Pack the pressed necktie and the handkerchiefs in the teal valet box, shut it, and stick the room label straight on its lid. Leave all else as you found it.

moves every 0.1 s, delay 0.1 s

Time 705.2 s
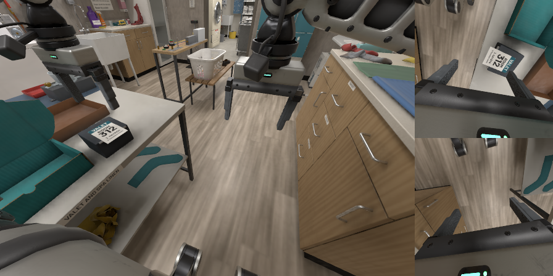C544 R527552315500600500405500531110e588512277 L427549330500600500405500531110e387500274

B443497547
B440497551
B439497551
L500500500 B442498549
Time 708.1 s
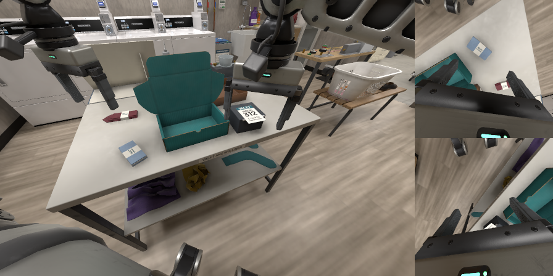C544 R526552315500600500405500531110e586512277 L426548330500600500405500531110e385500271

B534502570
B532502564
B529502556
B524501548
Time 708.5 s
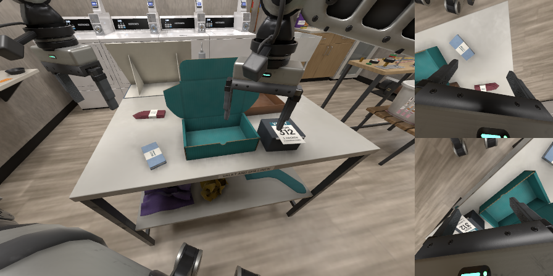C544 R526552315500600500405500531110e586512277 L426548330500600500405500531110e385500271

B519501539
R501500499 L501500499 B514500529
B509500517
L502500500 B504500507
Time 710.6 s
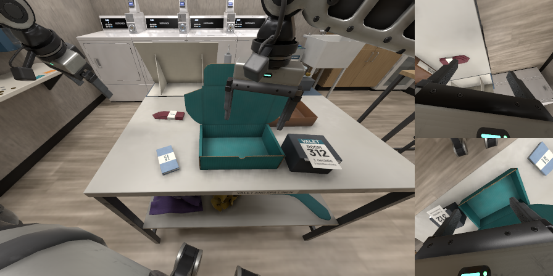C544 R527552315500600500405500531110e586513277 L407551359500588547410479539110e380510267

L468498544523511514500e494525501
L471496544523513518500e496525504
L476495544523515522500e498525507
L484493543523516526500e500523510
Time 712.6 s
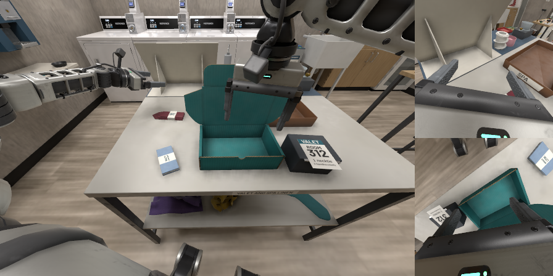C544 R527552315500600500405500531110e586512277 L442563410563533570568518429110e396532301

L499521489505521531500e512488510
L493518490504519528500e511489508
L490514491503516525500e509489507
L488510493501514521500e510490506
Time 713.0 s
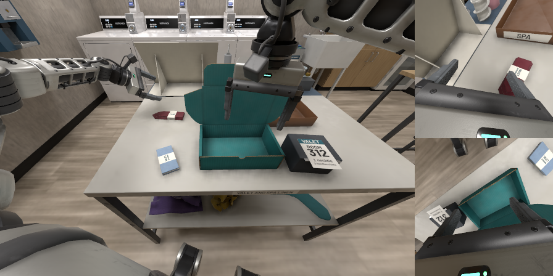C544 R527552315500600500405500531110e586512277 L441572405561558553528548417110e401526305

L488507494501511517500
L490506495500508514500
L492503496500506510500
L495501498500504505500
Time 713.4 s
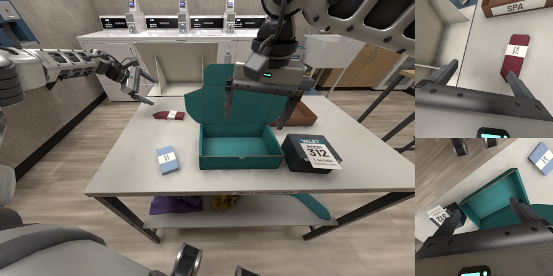C544 R527552315500600500405500531110e586512277 L436575403553572545502552415110e404523307

L498501499500501502500
L500501500
L500500500500500500500
hold
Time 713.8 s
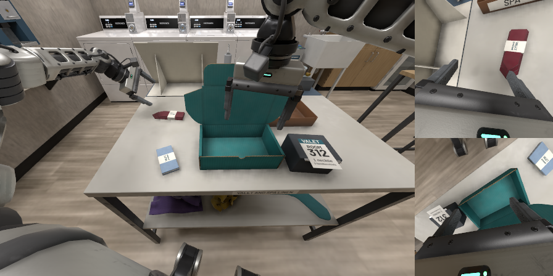C544 R527552315500600500405500531110e586512277 L435575402551574544498552415110e405522307

R501500500500501500460 L501500500499500500476
R517499501500509501460 L509499493493499507500
R536497501501520503460 L519498483486497515500e510482503
R548497501501526504472 L525499478482496519500e518483508
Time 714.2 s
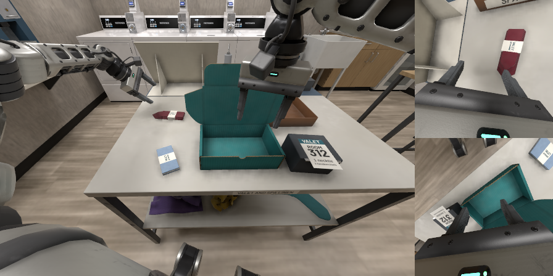C544 R532551315499600500409499540070e589513276 L438575400546580539496545411086e406520307

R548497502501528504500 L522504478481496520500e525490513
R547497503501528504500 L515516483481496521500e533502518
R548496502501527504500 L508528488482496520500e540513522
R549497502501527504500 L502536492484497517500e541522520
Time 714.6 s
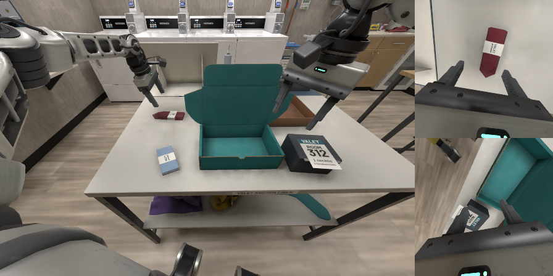C544 R553550316493600504433492574070e604514266 L446580392516597515492517402086e416516313

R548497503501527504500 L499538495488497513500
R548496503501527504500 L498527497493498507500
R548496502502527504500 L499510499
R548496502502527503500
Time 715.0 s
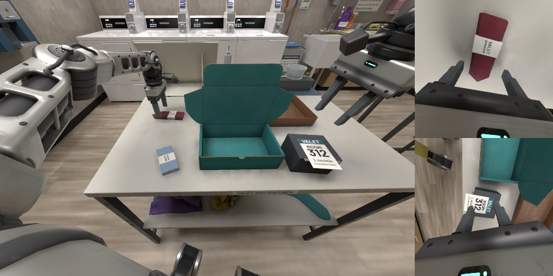C544 R574548317489599509470488594043e614516254 L446593390501600500494500400086e431526319

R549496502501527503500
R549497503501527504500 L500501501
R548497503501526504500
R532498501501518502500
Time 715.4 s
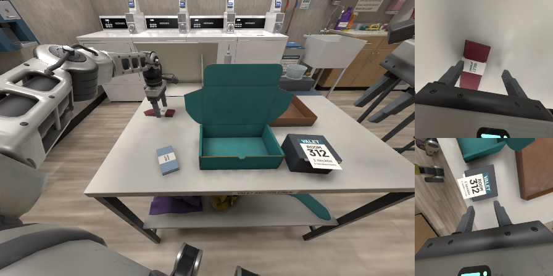C544 R596547318488598516511485598043e620518245 L446593390501600500494500400086e431526320

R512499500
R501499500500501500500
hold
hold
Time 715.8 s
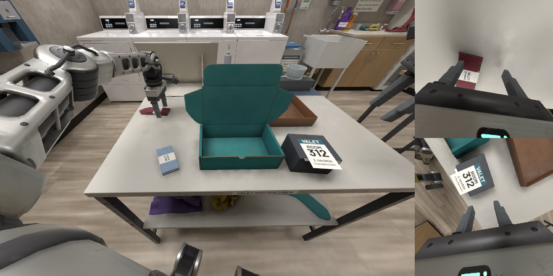C544 R601546318489598518522485596043e621519243 L446593390501600500494500400086e431526320

L498499499 B500500499
R500500499 L497500499 B500500496
R502500497 L496500499 B500500493
R505500496500501500500 L495500499500499501500 B500500490
R505500496500502500500 L492499498500498501500 B500500487
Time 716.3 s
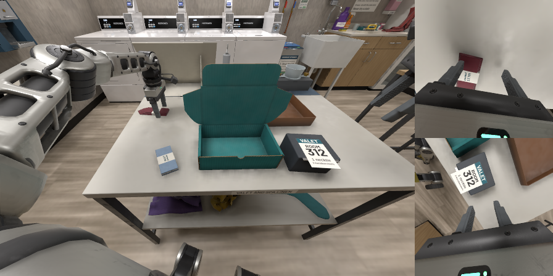C544 R602546318489598518522485596043e621519242 L445593389501600500494500400086e430526319

R504500495 L489500497500498500500 B500500485
R504500495500501500500 L486500495500498500500 B500500483
R503500496500501500500 L483500494500497500500 B500500481
R503500497500501500500 L481500493500497500500 B500500479
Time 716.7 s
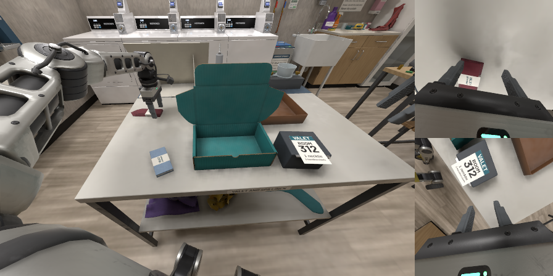C544 R604546316489598518524485596043e622519240 L440593388500600500497500400086e426525318

R503500497 L479500493500496500500 B500500478
R502500498500501500500 L478500492500496500500 B500500478
R501500499 L477500490500496500500 B500500478
R501500499 L476500490500496500500 B500500478
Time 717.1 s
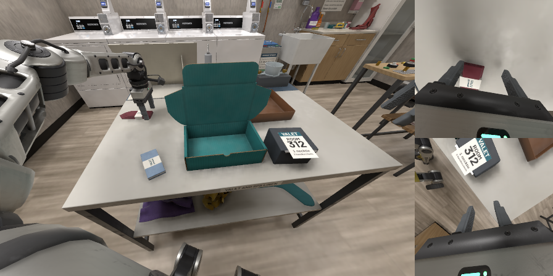C544 R605546315489598518526485596043e623519239 L431593385500600500503500400086e418523315

L475500490500496500500 B500500478
R499500501 L476500489499496500500 B500500480
R498500502 L477500489499496500500 B500500481
R498500502500499500500 L478500489500496500500 B500500483
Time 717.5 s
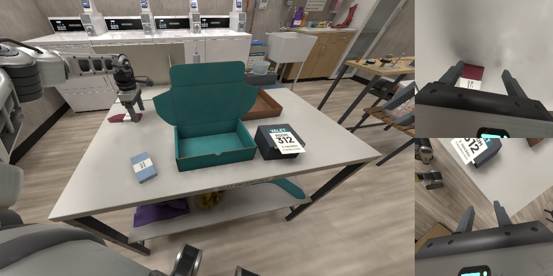C544 R605546315490598518526485595043e623519239 L420592380500600500509500400086e410522310

R498501503 L480500490500496500500 B500500485
R497500504500499500500e498496503 L482500491500497500500 B500500488
R496500504 L484500492500497500500 B500500491
R495499504500499500500 L487500493500497500500 B500500494
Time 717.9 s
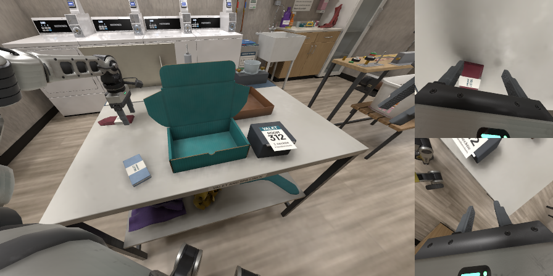C544 R604547316489598518525485596043e622519240 L412593376500600500514500401086e403522306

R495500505500498500500 L490500494
R496500505 L492500495500499500500
R497500504500499500500 L494500496500499500500
R498500502 L496500498
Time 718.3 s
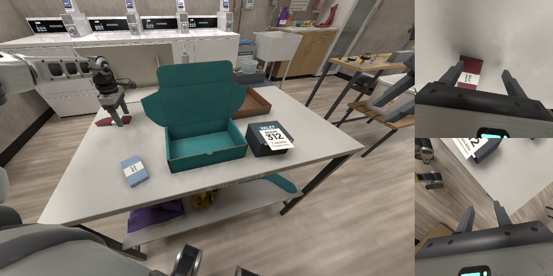C544 R602546318489598518523485596043e621518242 L407592373500600500517500401086e399522303

R498500501 L498500499
R499500501
hold
hold
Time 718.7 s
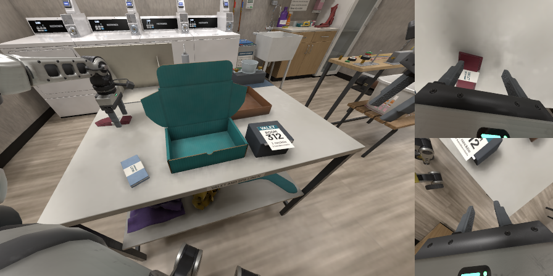C544 R601546319489598518522485596043e621518243 L406592372500600500518500402086e398523302

L497499501
L481497506500502503500
L464496511499503506500e509508509
L457502513499504507500e515511515
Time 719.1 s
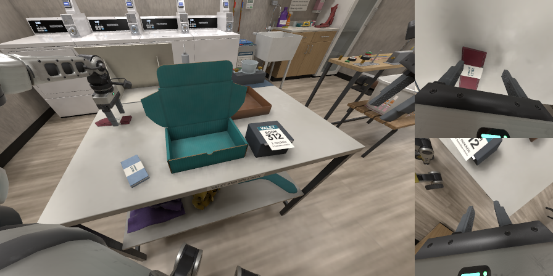C544 R601546319489598518522485596043e621518243 L400591374497600500516501401086e399523303

L460511512499504507500e519515516
L476513508e515513513
L492514503e507510505
L498512501e503507503
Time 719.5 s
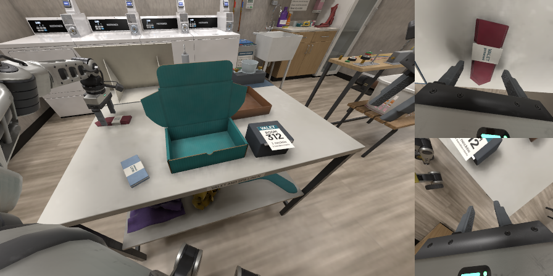C544 R601546319489598518522485596043e621518243 L387596378490599499512500401086e406528308

L500509500
L501505500
hold
L500500500
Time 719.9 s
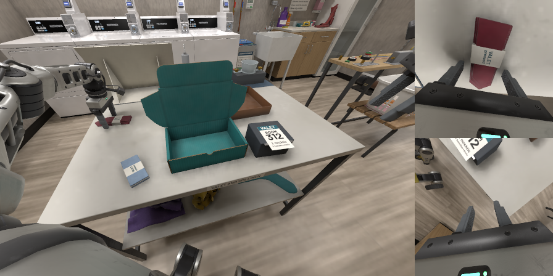C544 R601546319489598518522485596043e621518243 L386599378490599499512500401086e407531309

L500499500500500500493
hold
hold
L500500500500500500493
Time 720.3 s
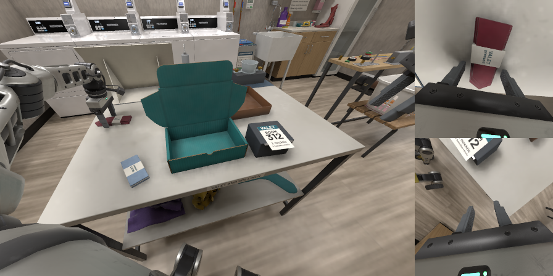C544 R601546319489598518522485596043e621518243 L386599378490599499512500401079e407530309

hold
L500500500500500500493
hold
L500500500500500500493
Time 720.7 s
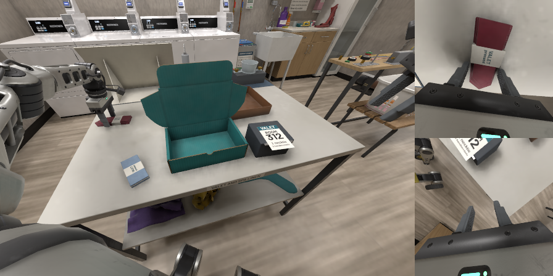C544 R601546319489598518522485596043e621518243 L386599378490599499512500401065e407530309

hold
L500500500500500500493
hold
L500500500500500500493
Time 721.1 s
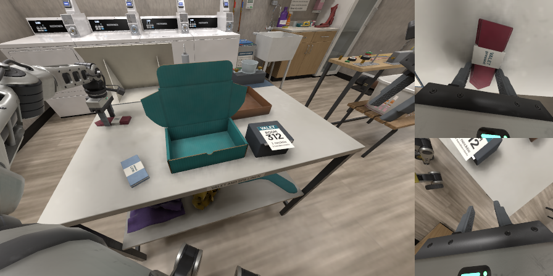C544 R601546319489598518522485596043e621518243 L386599378490599499512500401054e407530309

hold
L500501500500500500493
hold
L500501500500500500493
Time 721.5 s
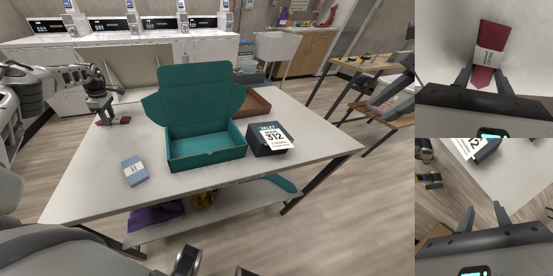C544 R601546319489598518522485596043e621518243 L386599378490599499512500401050e407530309

L500497500
L500477497
L501456492500500500492
L504448486
L508453479e474484475
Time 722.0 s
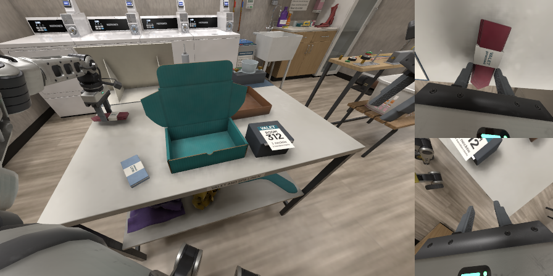C544 R601546319489598518522485596043e621518243 L387589376490599499512501401048e403525306

L514466470e470493469
L518479462
L522490456
L525496452
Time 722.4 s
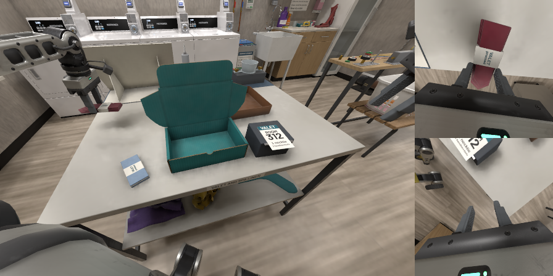C544 R601546319489598518522485596043e621518243 L392573364489599500512501401048e390521293

L526500451499499500500
L526501451499498500500
L527501451499498499500
L527501451499497499500
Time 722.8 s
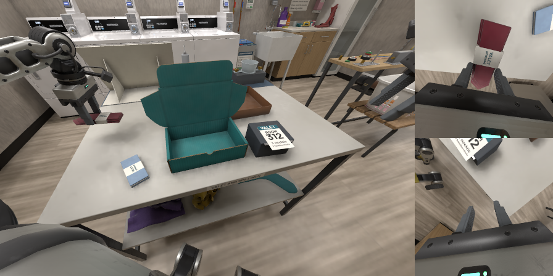C544 R601546319489598518522485596043e621518243 L403572343489599500513501401048e381529278

L530502453498497499500
L534502457498498499500
L541502465499498500500
L547502473499497500500
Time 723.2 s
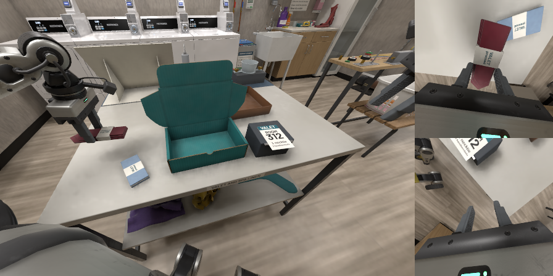C544 R601546319489598518522485596043e621518243 L417573323489599499517501401048e378535270

L553502485498497499500
L555502496499498499500e520466539
L556502503499498499500
L556502508499497499500
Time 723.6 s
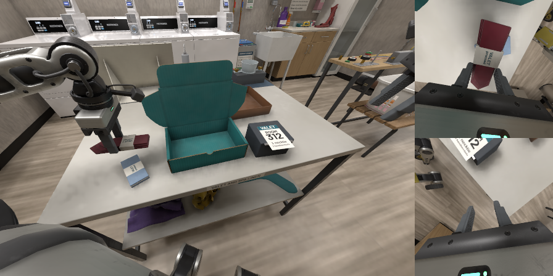C544 R601546319489598518522485596043e621518243 L438573316489599499520501402048e382526281

L556503512499497499500
L555502515499498499500e546472540
L554501518500498499500
L554501520500497499500
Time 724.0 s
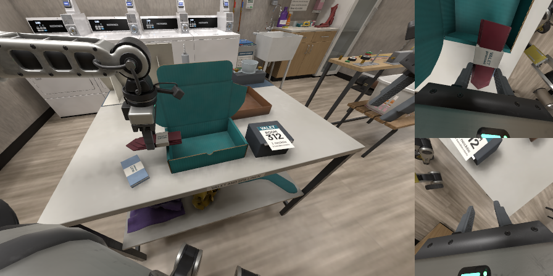C544 R601546319489598518522485596043e621518243 L461574321489599498524500403048e400512300

L554501521
L552501521
L535501514
L515501505
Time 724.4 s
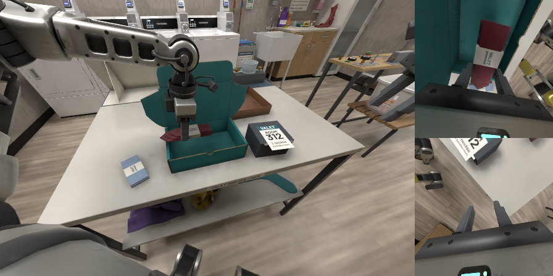C544 R601546319489598518522485596043e621518243 L484574330489599497526500404048e421507312

L504501501
L501501500
hold
hold
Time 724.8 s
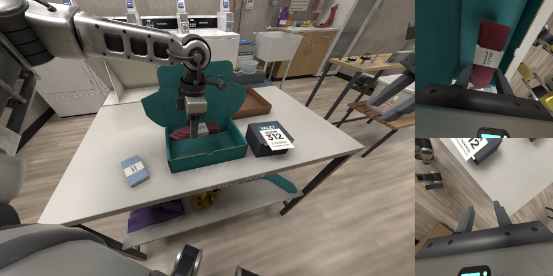C544 R601546319489598518522485596043e621518243 L487574332490599498526500404048e425507314

L500522500e502506503
L500544500500499500500e505515507
L500552500e505520508
L500547500500500499500e505520507
